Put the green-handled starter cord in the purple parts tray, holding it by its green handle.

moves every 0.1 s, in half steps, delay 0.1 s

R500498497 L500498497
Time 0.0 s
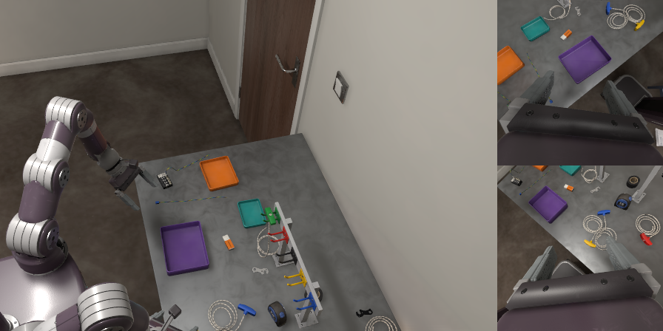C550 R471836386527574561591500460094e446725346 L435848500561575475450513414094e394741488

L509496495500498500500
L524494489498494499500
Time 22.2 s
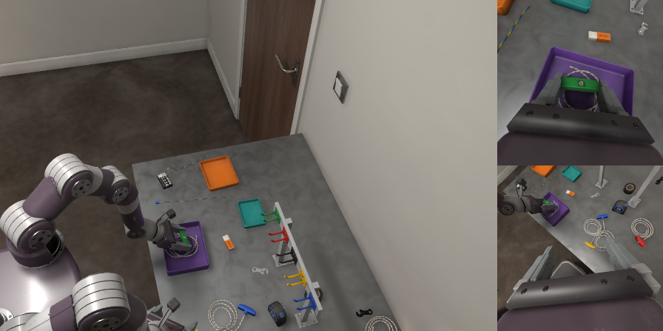C550 R471825385527574561591500460094e446714346 L469893487568569524533500405064e421785464

hold
hold
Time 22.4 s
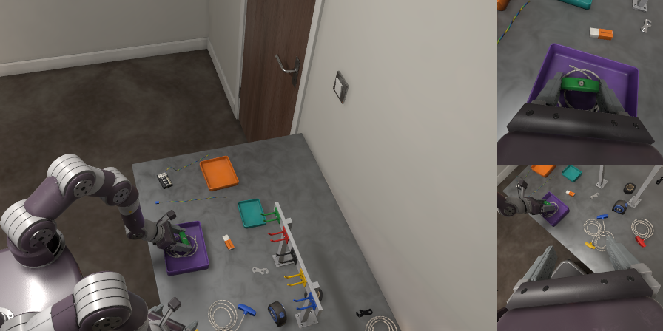C550 R472825386527574561591500460094e446714346 L469895488568569524533500406064e420787464

L500496497
L500498497
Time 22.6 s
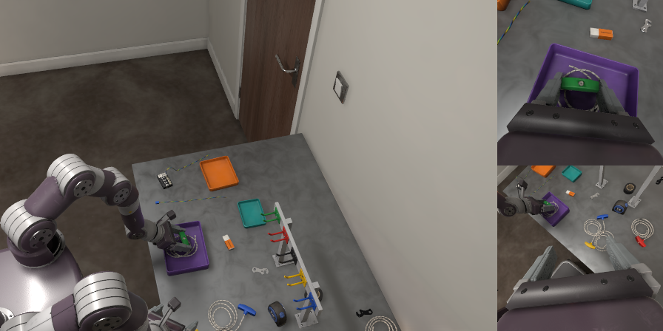C550 R471825386527574561591500460094e446714346 L469895488568569524533500406064e420787464

L500504500
L500510500500500500518
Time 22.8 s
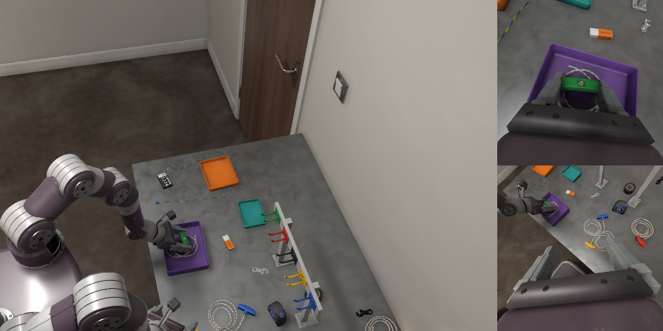C550 R471825386527574561591500460094e446714346 L469895487568569524533500405064e421787464

L498508499
hold
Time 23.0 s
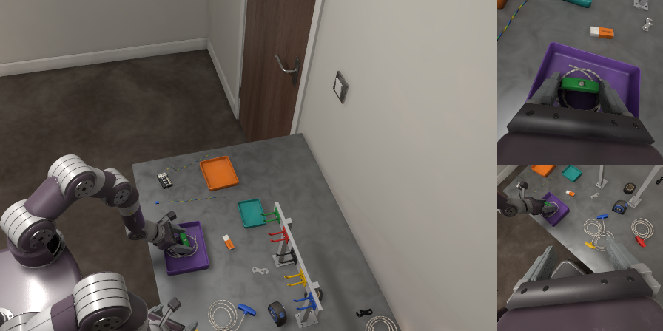C550 R471825386527574561591500460094e446714346 L469896488568569524533500405082e420788464

hold
L498494499
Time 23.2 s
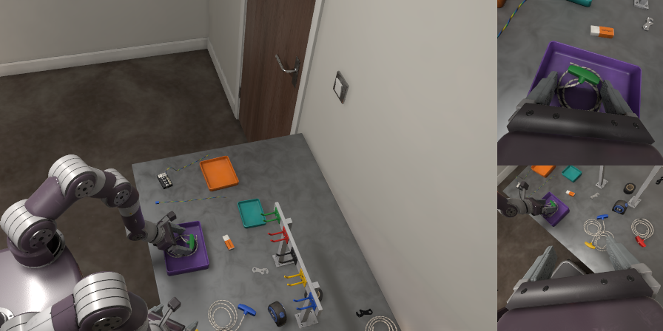C550 R471825386527574561591500460094e446714346 L469896488568569524533500405082e420788464

L494480498
L491462495
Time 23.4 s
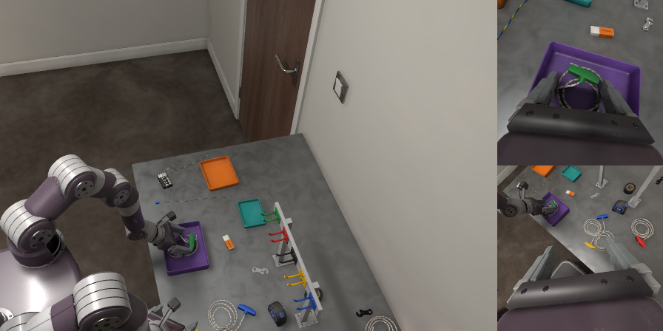C550 R471825386527574561591500460094e446714346 L469896488568569524533500405082e420788464

L485440493
L478424492501500498505
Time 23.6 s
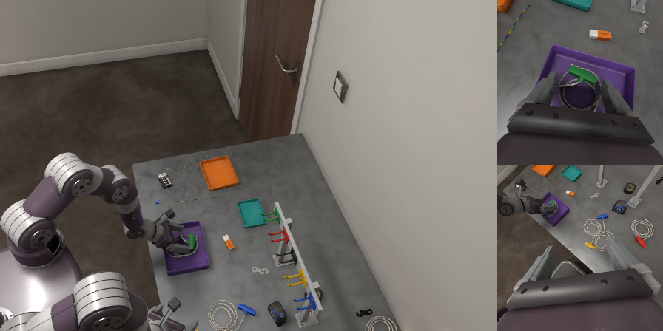C550 R471825386527574561591500460094e446714346 L468891487568569524533500406082e420784464

Re499500502 L470408489502500494500e468420489
Re498500499 L465400487503500490508e457420486
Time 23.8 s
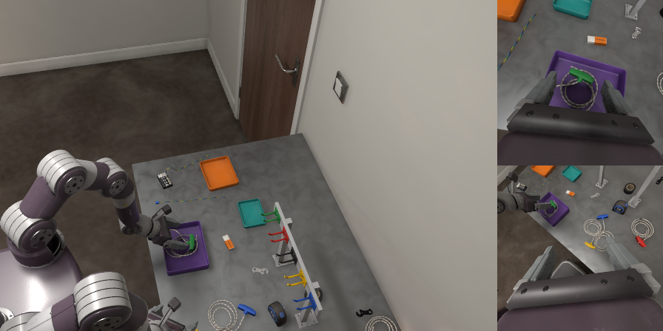C550 R471825386527574561591500460094e446714346 L465883486568569524533501406087e419777464

L463400485503500487500
L463406485503500487500
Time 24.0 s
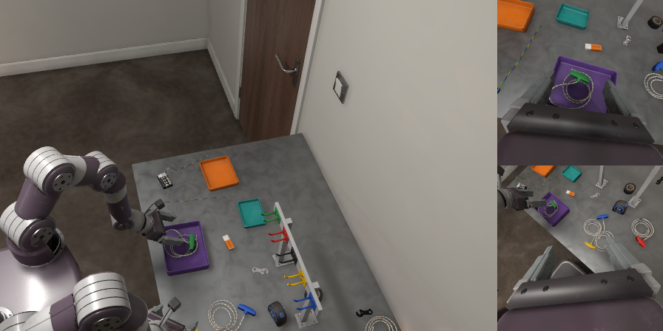C550 R471825386527574562591500460094e446714346 L461872485571566525533501406092e414768462

L470428489503500490500
L481450492502502491500
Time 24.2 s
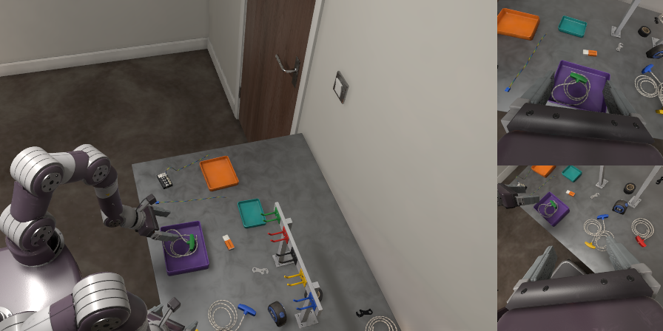C550 R471825386527574561591500460094e446714346 L457862483574563526533500406092e410760461

L490474497
hold
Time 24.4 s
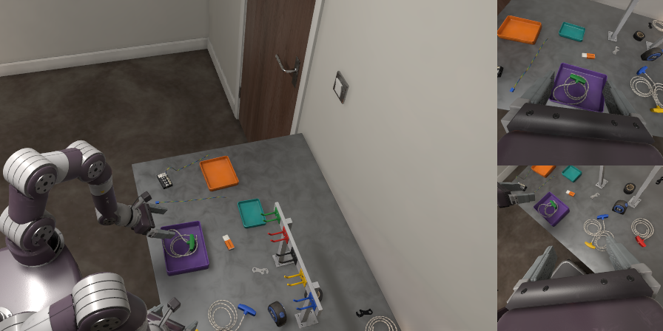C550 R471825386527574561591500460094e446714346 L456858483575561526533500405092e408756461

hold
hold
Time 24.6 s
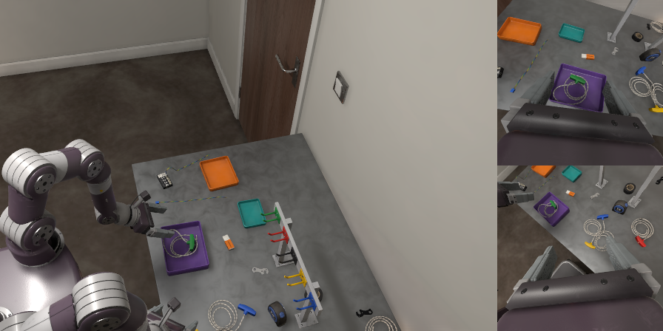C550 R471825386527574561591500460094e446714346 L456858483575560526533500405092e407755461

hold
hold
